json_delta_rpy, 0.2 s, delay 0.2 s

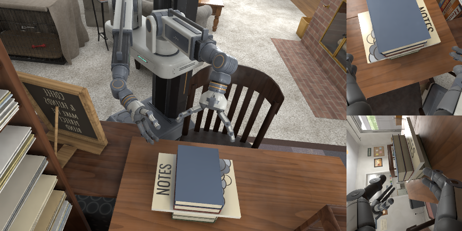R 395 527 836, 2 98 -19, -1 -19 -98, 75, tips 0 -47 146, 12 45 147, -12 45 147. L 274 652 868, 50 27 -82, 43 -90 -3, 126, tips 0 101 126, 12 -99 131, -12 -99 131. Camera 740 942 1448, -52 -50 -69, -75 66 8

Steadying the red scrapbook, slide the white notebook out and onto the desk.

{"right": {"position": {"x": 1.7, "y": 4.6, "z": -4.4}, "rotation": {"roll": 1.0, "pitch": -0.3, "yaw": 0.0}}, "left": {"position": {"x": 4.2, "y": 4.2, "z": -5.0}, "rotation": {"roll": 1.6, "pitch": -2.7, "yaw": 0.5}}}
